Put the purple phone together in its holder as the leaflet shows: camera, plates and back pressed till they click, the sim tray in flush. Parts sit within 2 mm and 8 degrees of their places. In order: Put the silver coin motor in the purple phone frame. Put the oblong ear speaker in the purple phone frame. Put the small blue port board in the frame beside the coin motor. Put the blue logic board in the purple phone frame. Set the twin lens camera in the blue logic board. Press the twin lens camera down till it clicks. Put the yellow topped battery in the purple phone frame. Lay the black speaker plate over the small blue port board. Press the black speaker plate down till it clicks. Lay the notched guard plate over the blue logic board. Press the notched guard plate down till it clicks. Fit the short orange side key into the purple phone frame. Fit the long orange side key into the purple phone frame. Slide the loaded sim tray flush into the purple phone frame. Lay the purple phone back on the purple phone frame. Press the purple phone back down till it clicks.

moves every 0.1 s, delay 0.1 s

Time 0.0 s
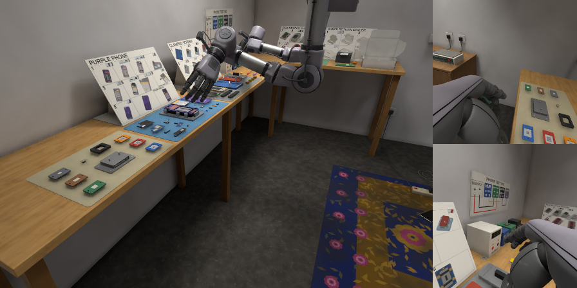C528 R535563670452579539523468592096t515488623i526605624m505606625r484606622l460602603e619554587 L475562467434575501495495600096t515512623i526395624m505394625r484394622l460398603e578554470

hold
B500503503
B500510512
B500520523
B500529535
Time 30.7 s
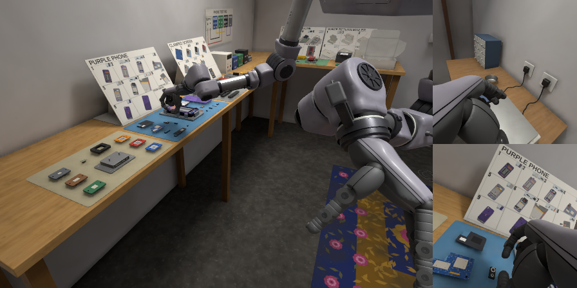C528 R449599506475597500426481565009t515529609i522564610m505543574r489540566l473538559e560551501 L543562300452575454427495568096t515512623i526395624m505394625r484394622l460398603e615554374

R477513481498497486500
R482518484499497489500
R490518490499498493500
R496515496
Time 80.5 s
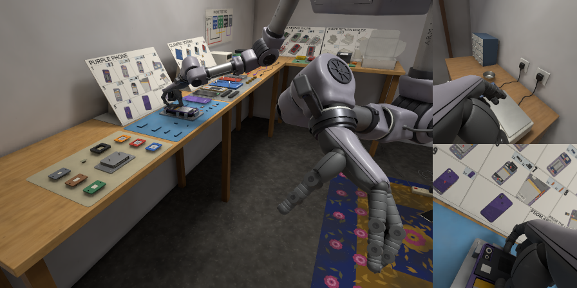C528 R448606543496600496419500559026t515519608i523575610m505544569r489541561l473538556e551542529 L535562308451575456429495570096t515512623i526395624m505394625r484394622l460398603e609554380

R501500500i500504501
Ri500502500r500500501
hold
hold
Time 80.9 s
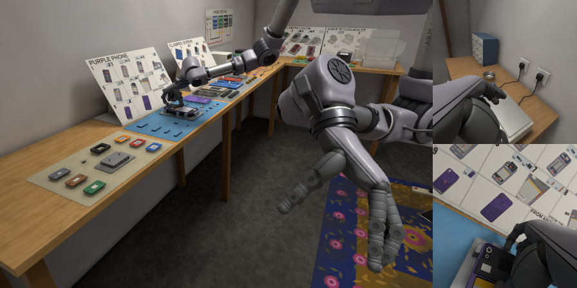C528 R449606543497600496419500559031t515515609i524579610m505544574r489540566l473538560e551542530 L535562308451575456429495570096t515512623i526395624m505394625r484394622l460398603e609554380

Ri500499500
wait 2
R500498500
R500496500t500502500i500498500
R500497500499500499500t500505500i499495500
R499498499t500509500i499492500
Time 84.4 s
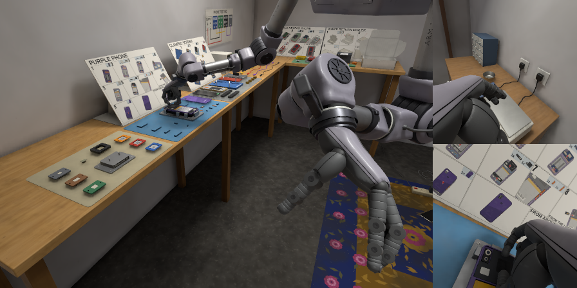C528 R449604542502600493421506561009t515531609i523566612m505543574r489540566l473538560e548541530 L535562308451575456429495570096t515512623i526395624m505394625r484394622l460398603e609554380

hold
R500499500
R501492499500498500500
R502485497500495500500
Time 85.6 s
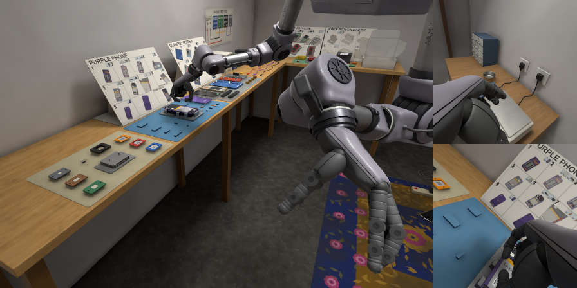C528 R466594521501600495402502518007t516531609i522562609m505543574r489540566l473537560e569539539 L535562308451575456429495570096t515512623i526395624m505394625r484394622l460398603e609554380

R525501470499483501500
R521501474499485501500
R516500481499489501500
R511500486499492501500
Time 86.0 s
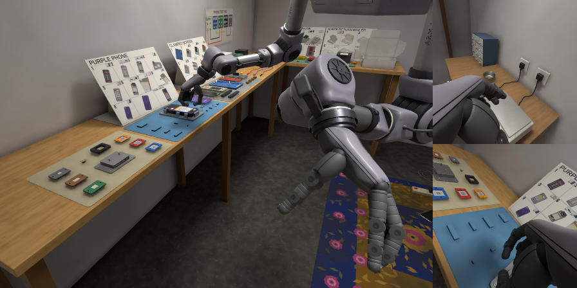C528 R475594510500600495400500497007t516531609i522562609m505543574r489540566l473538560e577540537 L535562308451575456429495570096t515512623i526395624m505394625r484394622l460398603e609554380

R506500493
hold
R500500500
hold
B500499499
B500490493
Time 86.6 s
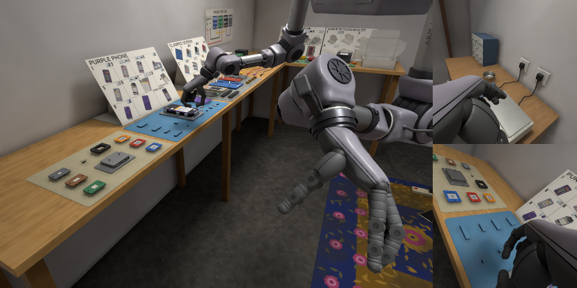C528 R476594508500600494400500493007t516531609i522562609m505543574r489540566l473538560e579540536 L535562308451575456429495570096t515512623i526395624m505394625r484394622l460398603e609554380

B499475481
B497460470
B496452464
R500500501 B497454465
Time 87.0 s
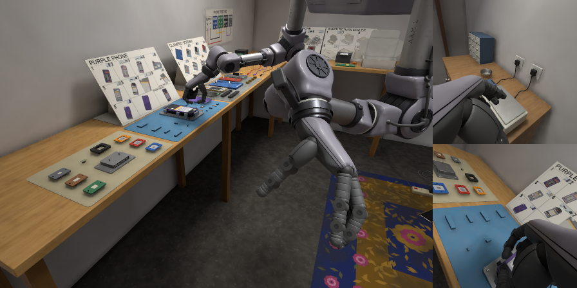C528 R477594523500600494400500498007t516531609i522562609m505543574r489540566l473538560e581540546 L526562320449575458433495574096t515512623i526395624m505394625r484394622l460398603e604554389

B498462471
B499478483
hold
hold
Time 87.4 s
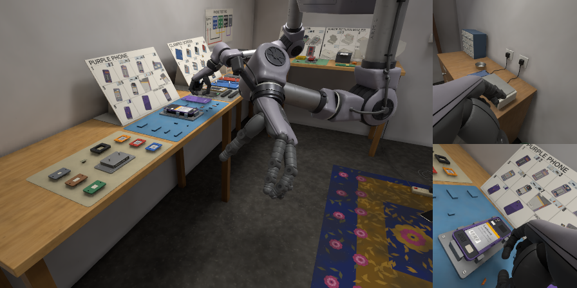C528 R481594549499600494400500507007t516531609i522562609m505543574r489540566l473538560e587540563 L513562343445575463439495579096t515512623i526395624m505394625r484394622l460398603e596554404

hold
hold
hold
hold
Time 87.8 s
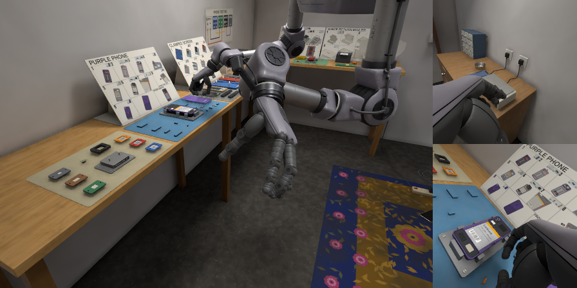C528 R481594548499600494400500506007t516531609i522562609m505543574r489540566l473538560e586540562 L513562342445575463439495579096t515512623i526395624m505394625r484394622l460398603e596554403

hold
R500503500
R501514501
R501526501
R501529500
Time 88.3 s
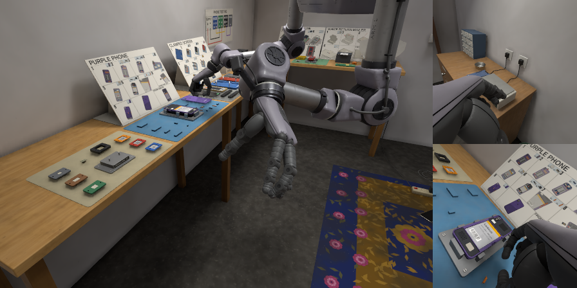C528 R481597548499600495400500506007t516531609i522562609m505543574r489540566l473538560e587541561 L513562342445575463439495579096t515512623i526395624m505394625r484394622l460398603e596554403

R500527500
R500520500
R500513500
R500507500
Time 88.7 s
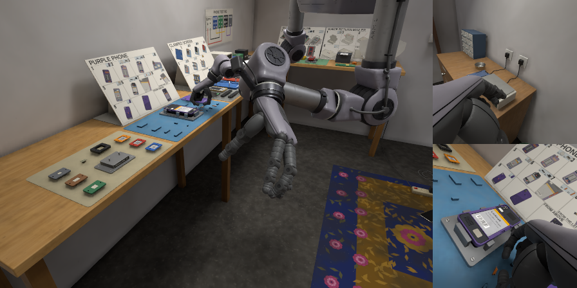C528 R482608548500600494400500506007t516531609i522562609m505543574r489540566l473538560e586544555 L513562342445575463439495579096t515512623i526395624m505394625r484394622l460398603e596554403

hold
hold
hold
R500503501500499500500
R500506501
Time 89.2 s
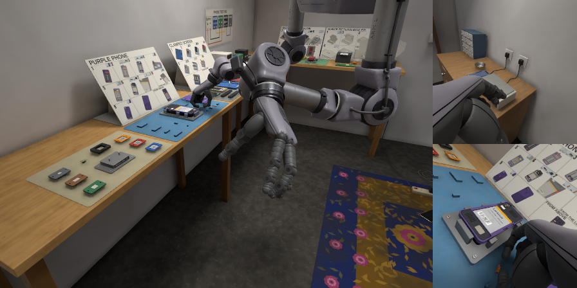C528 R482610548499600494400500506007t516531609i522562609m505543574r489540566l473538560e586545554 L513562342445575463439495579096t515512623i526395624m505394625r484394622l460398603e596554403

R499507501500499500500
R499507500
R500506500
hold
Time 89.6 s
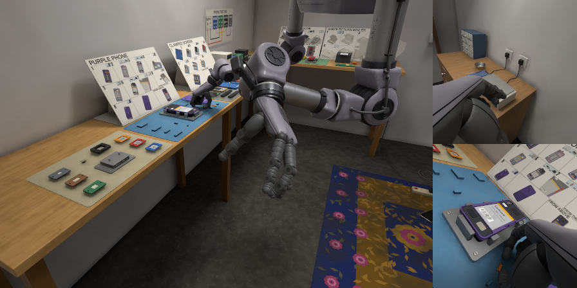C528 R481613548499600494400500505007t516531609i522562609m505543574r489540566l473538560e585545553 L513562342445575463439495579096t515512623i526395624m505394625r484394622l460398603e596554403

R500502500
R500501500t500502499i500498500
Rt500505499i500495500
hold
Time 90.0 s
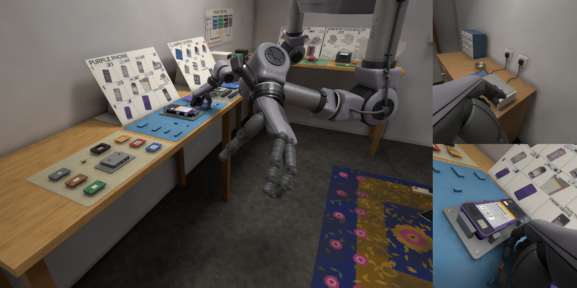C528 R481614548499600494400500505006t516531609i522562609m505543574r489540566l473538560e585546552 L513562342445575463439495579096t515512623i526395624m505394625r484394622l460398603e596554403

Ri500495500
Rt500502500i500495500
Rt500499499i500499499
Rt501502498i500497497m500500498r500500498l500500498
